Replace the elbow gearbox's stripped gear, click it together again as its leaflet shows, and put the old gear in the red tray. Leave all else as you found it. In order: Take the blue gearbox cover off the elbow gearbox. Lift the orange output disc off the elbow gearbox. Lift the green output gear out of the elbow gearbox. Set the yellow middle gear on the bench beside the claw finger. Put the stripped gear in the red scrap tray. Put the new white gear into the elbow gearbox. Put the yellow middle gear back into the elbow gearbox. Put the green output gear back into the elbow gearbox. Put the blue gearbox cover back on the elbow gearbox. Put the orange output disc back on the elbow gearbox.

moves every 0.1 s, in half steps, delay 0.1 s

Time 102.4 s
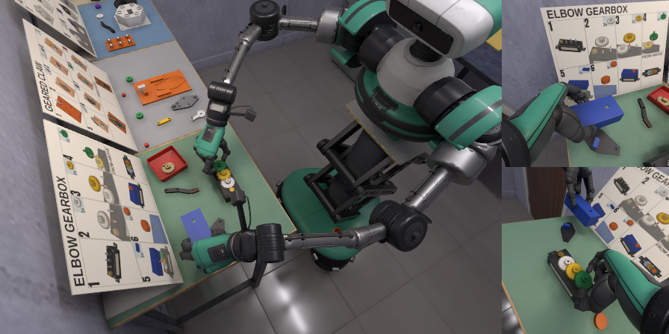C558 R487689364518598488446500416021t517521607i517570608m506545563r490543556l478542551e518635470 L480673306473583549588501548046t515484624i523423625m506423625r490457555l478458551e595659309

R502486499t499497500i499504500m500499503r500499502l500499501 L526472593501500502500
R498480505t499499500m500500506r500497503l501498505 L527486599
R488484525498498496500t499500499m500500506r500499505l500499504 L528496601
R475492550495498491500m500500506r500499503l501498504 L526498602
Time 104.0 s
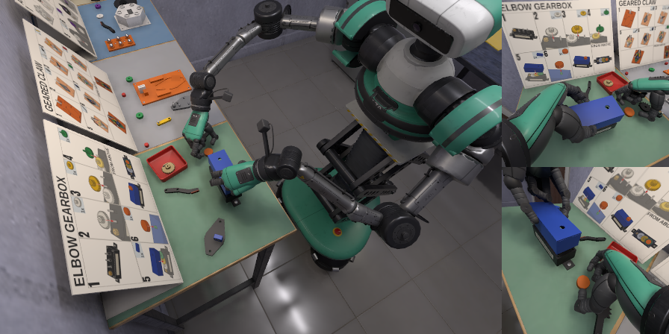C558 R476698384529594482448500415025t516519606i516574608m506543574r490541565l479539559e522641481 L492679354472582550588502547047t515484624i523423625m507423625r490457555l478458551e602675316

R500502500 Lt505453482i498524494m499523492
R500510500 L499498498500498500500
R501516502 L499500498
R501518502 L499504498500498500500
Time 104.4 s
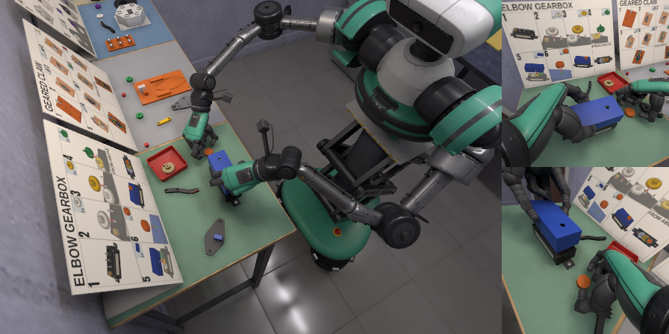C558 R476699384529594482448500415025t516519606i516574608m506543574r490541565l479539559e522642481 L492679354471582549588502548046t514484624i524423625m507422625r490457555l478458551e602675316

R500514500 L502508499
R502506499 L502510499t504461488i498520496m499520494
L500510500t504466491i498517497m499517495
L500510500
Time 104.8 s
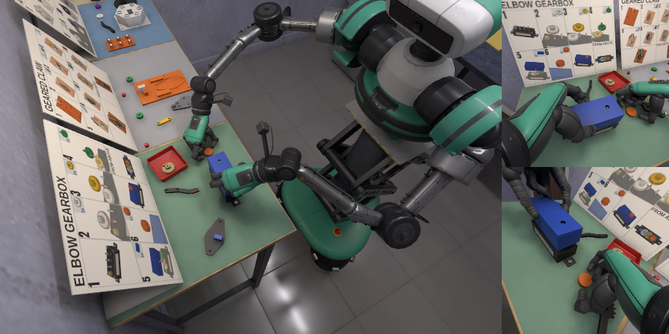C558 R476702384529594482448500415025t516519606i516574608m506543574r490541565l479539559e523643481 L492681353471582549587502549047t514484624i524423625m507422625r490457555l478458551e603676316

L501510502
R500500500 L500508500
L500506500t504461488i498520496m499519494
Lt505457485i498522495m499521493
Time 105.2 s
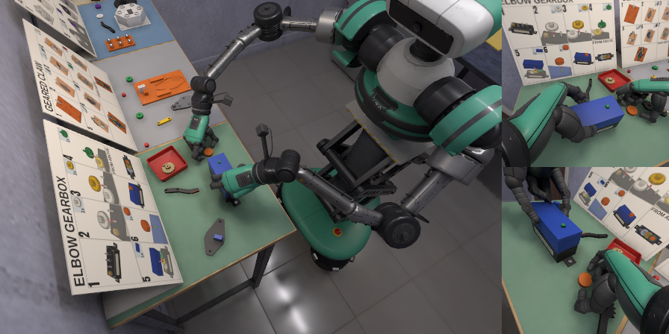C558 R476702384529594482448500415025t516519606i516574608m506543574r490541565l479539559e523643481 L492683354471582549587502549047t515485624i523423626m507423625r490457555l478458551e603677316

Lt505453482i498524494m499523492
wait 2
Rt500503500i500496499 L502506499
Rt501505500i501495499 L500512500
Ri501495500 L500518500
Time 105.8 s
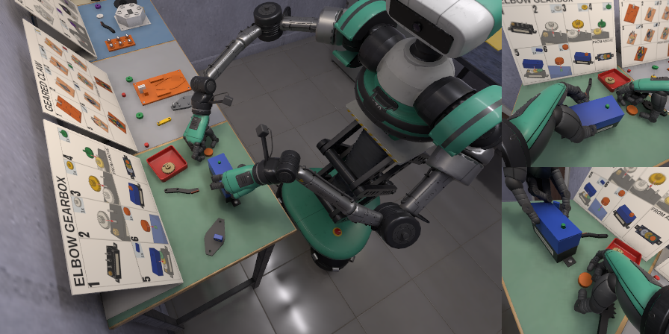C558 R476702384529594482448500415024t516519606i516573608m506543574r490541565l479539559e523643481 L492683354471582549587502548046t515484624i523423625m506423625r490457555l478458551e604677316

Ri500495500 L500524500
Rt500501500i500495500 L500530500
Rt500502500i501495500 L500534500
Rt500503500i500498500 L500534500
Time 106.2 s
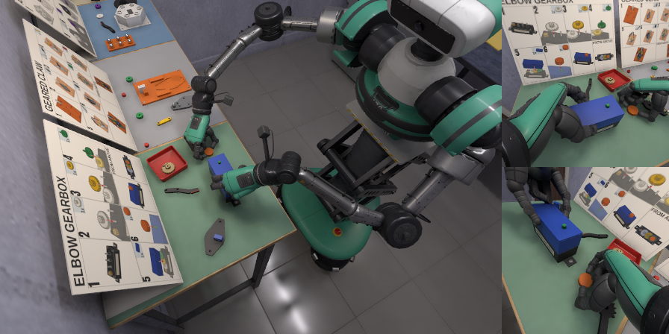C558 R476701384529594482448500415016t517524606i517567608m506543574r490541565l479539559e523643481 L492684353470581550588503548046t516484624i524422625m507423625r490457555l478458551e604678316

Rt500508498i501493497m500500499r500500499 L497532499
Rt501517493i503484491m500500497r500500497l500501498 L497522499
Rt503524489i505478486l501500497 L498512501
Rt502522490i504479487m500500497r500500497l501501497 L498502501
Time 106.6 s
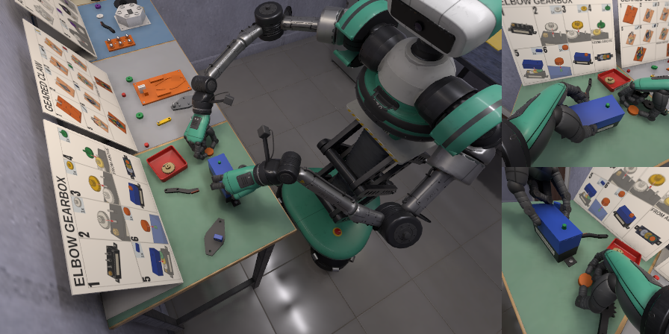C558 R477701384529594482448500415014t517525607i517566608m507543573r490541564l479539559e523643481 L492684354470582549588503548046t517484624i524422625m507423625r490457555l478458551e604677316

Rt502524488i505476486m500500497r500500497l501501498 L500494500
Rt502525487i505476485m500500497l500500498 L500492500
Rm500500497r500500497l500500498
Rm500500497l500500498
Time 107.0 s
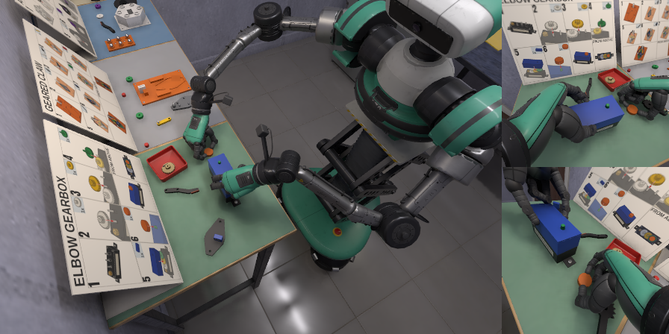C558 R476701384529594482448500415014t518526607i518565608m507543569r490541561l479540555e522643481 L492683354471582549588502548046t515484624i523423625m506423625r490457555l478458551e603677316

L499494498500500500500
Rm500500497r500501498l500501498
hold
Lt504464489i499518496m499518494
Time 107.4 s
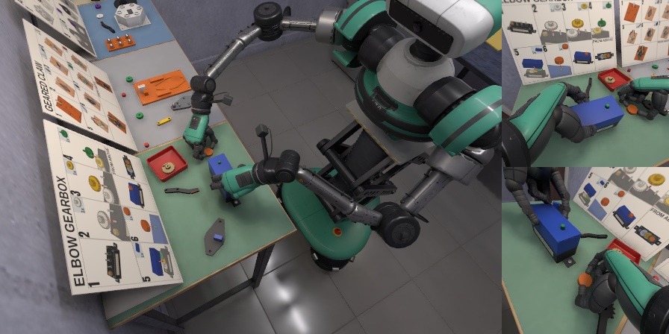C558 R476701384529594482448500415014t518526607i517566608m507543565r490541558l479540553e523643481 L492683354472582549588501548046t515484624i523423625m506423625r490457555l478458551e603677316

R503496501m500501499r500501499l500501499 Lt501487498i500506499m500506498
R503486501 L499498498t500501500i500499500m500499500
R500464500t501524487i505477486m500501499r499501499l500501499 Lt500501500
R502444499t500520490i504481489m500501498r499501498l500501499 L502498499t501500500i500498500m500498500
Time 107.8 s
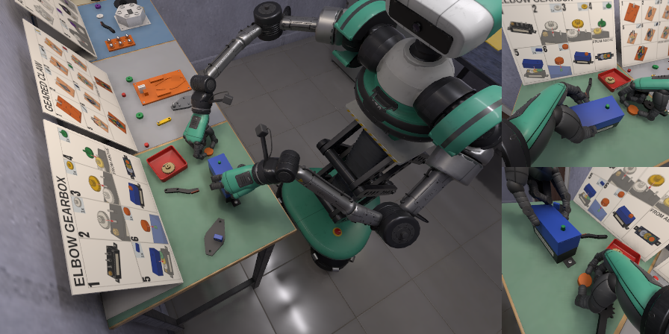C558 R476700384529594482448500415014t518526608i517565608m507544563r490542557l478541551e523642481 L492683354471582549587501548049t514486624i523422625m506422625r490457555l478458551e603677317

R503426494t500515492i503485492l500501498 Lt501500500i500497500m500497500
R508420486t500512494i502487494m500501499r500501499l500500499e495468498 L502496499t501504499i500494500m500494500r500501502l500501501
R517432468499502498500 L502472499t500510499i500490500m500490500r500501504
R528452448m500500501 L506446499t500513500i500486500m500486500r500502507l500501504e486476487
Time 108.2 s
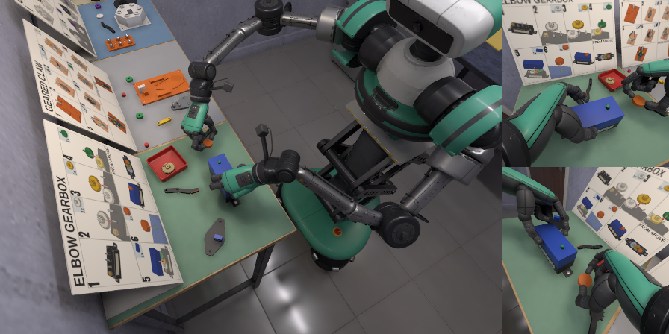C558 R477686383529594482448500415014t517526608i517566608m507545561r490543555l478542550e522637482 L492682353471582549587502548055t515489624i523418626m506418625r490458556l478459551e603677316

R536474432 L527430492494504497500i500488500m500488500
R539490429501502502500 L549426482490508494500i500495500m500495500r500501503l501501506
R534502438 L571436475486512492500t500501500r500500502
R525504454 L585450472484516491500i501502500r500500502l501501504
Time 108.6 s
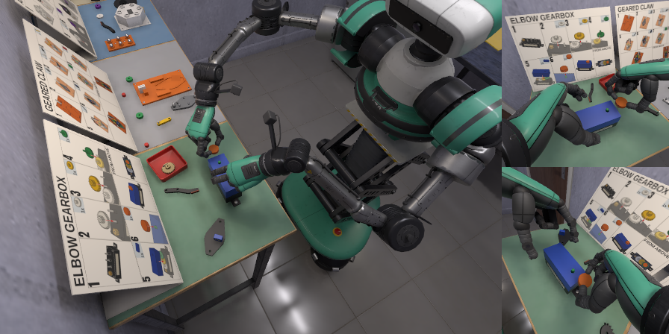C558 R484679370529594482447500415014t517526607i517566608m507545562r490543555l478542550e520635475 L498669351474585547589502546082t515501624i523404626m506404625r490460562l478460555e602671312

R513502474 L591458471481516490500t500499500m500501500r500500502
R505500493 L591462471481516490500r500500502
L580466475484514491500
L562472480488512491500
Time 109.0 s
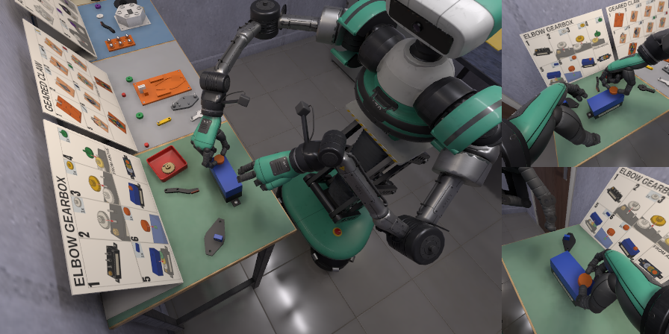C558 R487680363529594482447500415014t517526607i517566609m507545562r490543555l478542550e518635471 L517660345483591537593502536080t515501624i524406626m506405625r490460565l479461559e609667303

L534484488
R500500500
hold
hold
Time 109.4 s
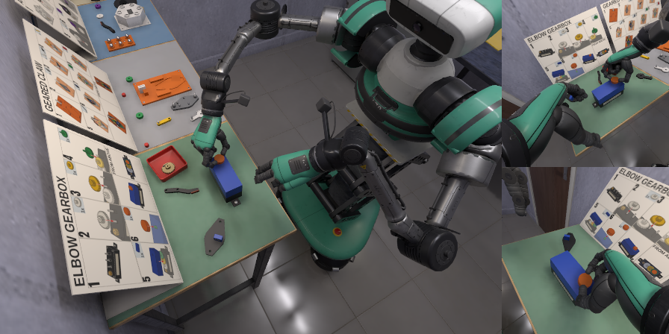C558 R487680364529594481446500416014t517526607i517566609m507545562r490543555l478542550e519635471 L525656342489594533595500532080t515501624i524406626m506406625r490460565l479461559e612664299

hold
R502502499
R499504498
R499508498
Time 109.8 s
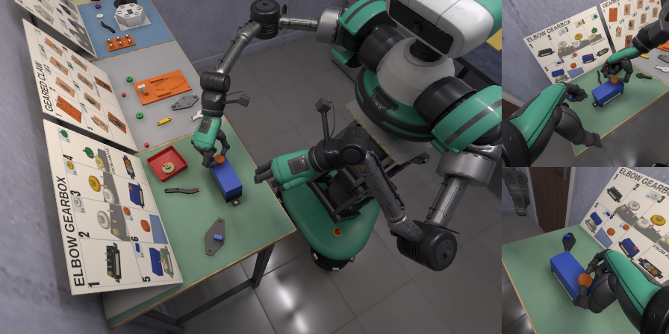C558 R487680363529594481446500416014t517526607i517566609m507545562r490543555l478542550e519635471 L525656342489594533595500532080t515501624i524406626m506406625r490460565l479461559e612664300

R500510500
R500512500
R500510500
R500506500
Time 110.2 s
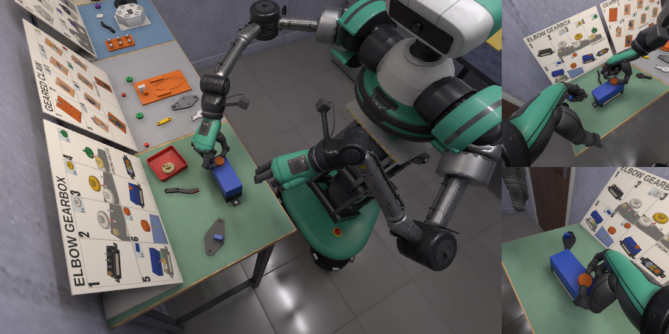C558 R487682363529594481447500416014t517526607i517566609m507545562r490543555l478542550e519636471 L525656342489594533595500532080t515501624i524406626m506406625r490460565l479461559e612664300

Rt500513494i503486493r500500501l501500501 L502500499
R500504500t500516492i503483491
Rt501518491i504481490 L500500500
Rt502522489i505478487
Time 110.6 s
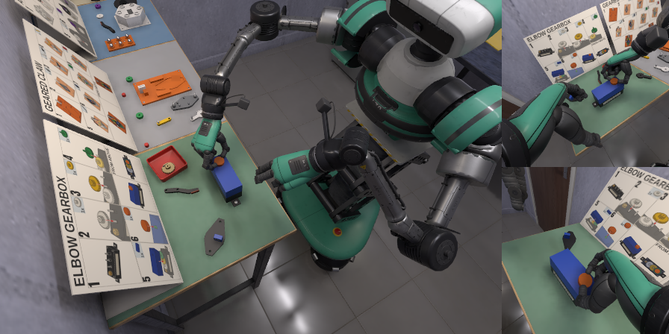C558 R487682363529594481446500416014t517526607i517566608m507545562r490543556l478542551e519636471 L525656342489594533595500532080t515501624i524406626m506406625r490460565l479461559e612664299

R500510500t502524487i505476485
R500516500t502525487i504475484
R500522500t502525486
R500526500
